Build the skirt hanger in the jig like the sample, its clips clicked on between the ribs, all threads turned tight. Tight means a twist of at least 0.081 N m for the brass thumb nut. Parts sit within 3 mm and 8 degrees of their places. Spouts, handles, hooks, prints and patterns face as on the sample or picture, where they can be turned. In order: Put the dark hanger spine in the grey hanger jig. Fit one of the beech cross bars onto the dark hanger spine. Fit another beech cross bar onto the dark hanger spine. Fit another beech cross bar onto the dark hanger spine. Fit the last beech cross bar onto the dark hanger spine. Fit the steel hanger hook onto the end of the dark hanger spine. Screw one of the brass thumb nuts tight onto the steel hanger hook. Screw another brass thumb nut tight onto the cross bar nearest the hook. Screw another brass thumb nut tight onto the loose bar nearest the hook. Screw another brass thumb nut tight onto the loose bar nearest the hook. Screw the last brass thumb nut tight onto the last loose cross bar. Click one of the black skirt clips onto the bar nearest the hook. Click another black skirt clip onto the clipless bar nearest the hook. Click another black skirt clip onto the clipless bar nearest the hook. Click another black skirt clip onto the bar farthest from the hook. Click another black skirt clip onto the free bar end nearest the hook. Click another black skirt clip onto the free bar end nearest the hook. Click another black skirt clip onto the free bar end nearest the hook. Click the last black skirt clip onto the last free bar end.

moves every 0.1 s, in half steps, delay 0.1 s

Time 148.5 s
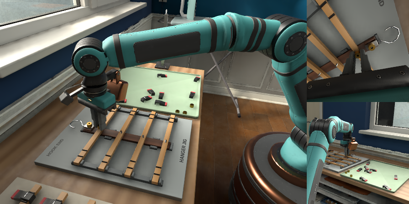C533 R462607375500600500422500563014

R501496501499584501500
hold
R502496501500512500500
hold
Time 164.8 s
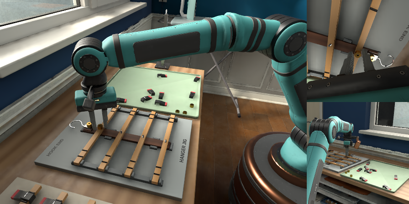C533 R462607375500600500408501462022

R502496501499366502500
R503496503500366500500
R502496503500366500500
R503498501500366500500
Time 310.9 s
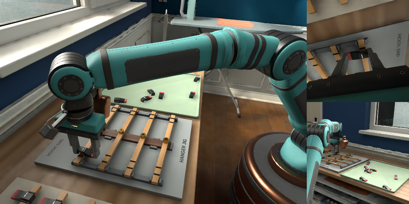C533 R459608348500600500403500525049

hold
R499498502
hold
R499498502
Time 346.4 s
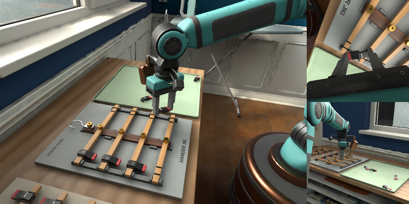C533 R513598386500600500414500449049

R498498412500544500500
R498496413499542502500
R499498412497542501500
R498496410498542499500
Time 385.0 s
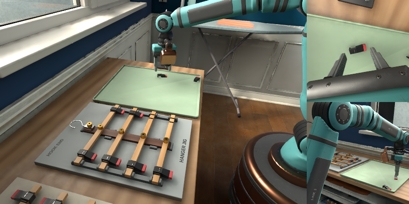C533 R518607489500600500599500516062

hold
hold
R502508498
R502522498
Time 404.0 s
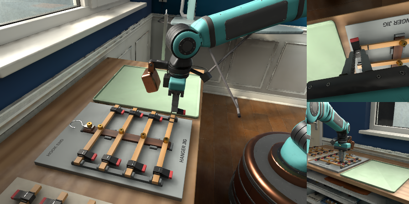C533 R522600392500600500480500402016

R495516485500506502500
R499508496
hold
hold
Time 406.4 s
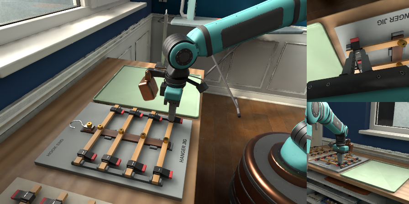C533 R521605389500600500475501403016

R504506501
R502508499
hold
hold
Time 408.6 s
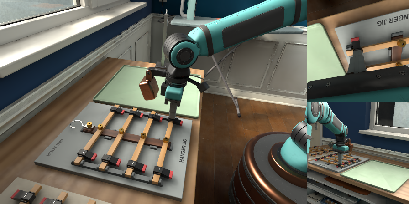C533 R521605389500600500475500403000

R502518501
R502522501
R502526501
R502534501
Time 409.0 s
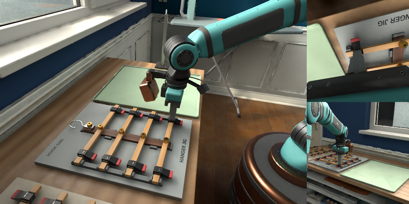C533 R521607389499600500475500403000

R502538501
R502542501
hold
R502540499501500498500
R502526499
R502510499
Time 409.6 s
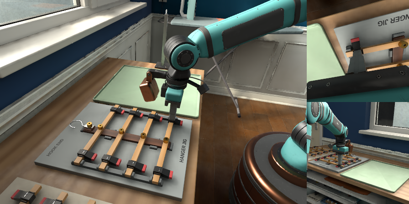C533 R521607389500600500475500403000

R502498501
R502486501
R502484501
hold
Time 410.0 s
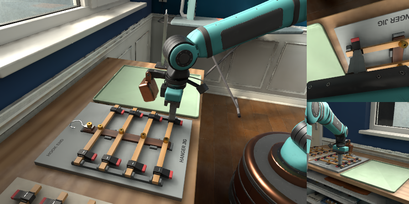C533 R521606389500600500475500403000

hold
hold
hold
R502484499
R500468500
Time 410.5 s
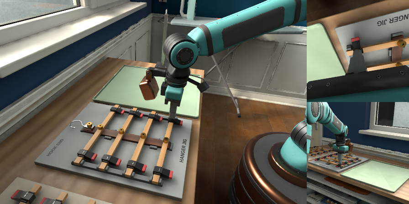C533 R521605389500600500475500403000

R500438500
R498414499500500500540
R490392494500500500540
R481384489500500500540
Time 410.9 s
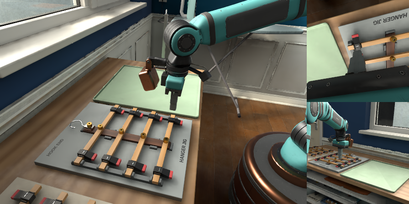C533 R521594388500600500475500403000

R465388478500500500540
R453400471500500500540
R445426465500500500540
R444452467500500500540
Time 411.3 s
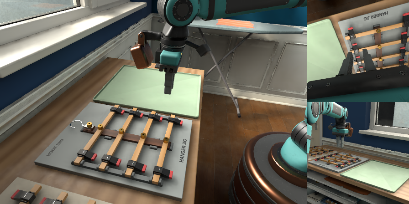C533 R514575384500600500475500403037

R454476473500500500540
R468490481498500501540
R485494491498500501526
hold
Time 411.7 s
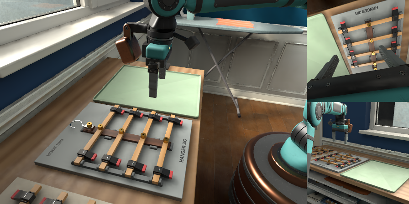C533 R506571379500600500475500403110

hold
hold
hold
hold
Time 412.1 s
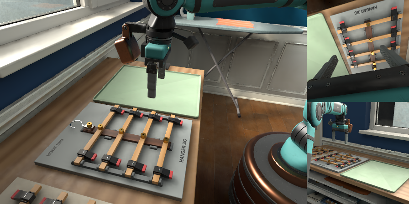C533 R506570379500600500475500403110

hold
hold
hold
hold
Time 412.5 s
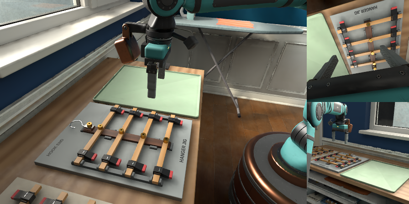C533 R506571379500600500475500403110

done
